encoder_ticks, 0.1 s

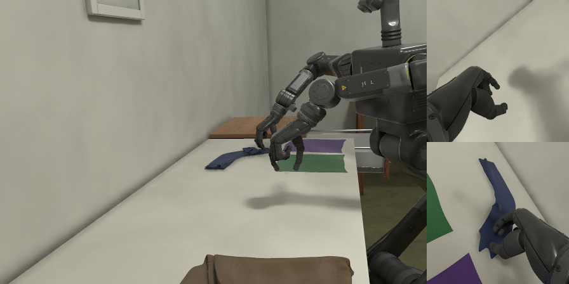R joints 68 97 -93 129 42 -38 53, 351 -387 803, 0 0 -100, 100 6 0, 22, tips 15 28 124, 24 66 125, 6 65 125, -10 40 66, -21 39 59. L joints 108 61 -111 104 77 -45 28, 534 265 903, 0 1 -100, -93 38 0, 22, tips 16 -21 124, 15 -73 125, 6 -43 74, -10 -40 66, -21 -39 59. Torso joints 243. Base. Camera 962 1309 1227, -21 -95 -21, -97 23 -7
2825,3155,994,3519,2522,1618,2649,22,15,28,124,24,66,125,6,65,125,-10,40,66,-21,39,59,3279,2744,783,3235,2925,1534,2361,22,16,-21,124,15,-73,125,6,-43,74,-10,-40,66,-21,-39,59,243,0,0,2048

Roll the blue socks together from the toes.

2822,3152,990,3516,2514,1622,2655,22,15,28,124,24,66,125,6,65,125,-10,41,66,-21,39,59,3279,2744,783,3235,2925,1534,2361,22,15,-21,124,15,-72,125,6,-43,74,-10,-41,66,-21,-39,59,243,0,0,2048
